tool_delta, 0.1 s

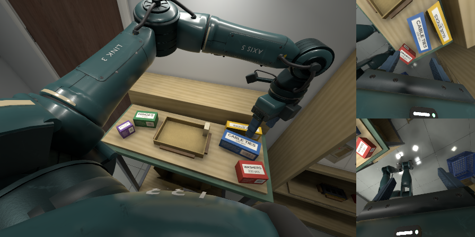R 393 240 -28, 0 100 0, 83 0 -56, 110. L 251 320 273, 0 100 0, 89 1 45, 78. Base. Head 34 46. Camera 511, 0 71 70, 100 0 0

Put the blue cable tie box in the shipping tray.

R500500500 L517506537499500471500 B500500500 E499500
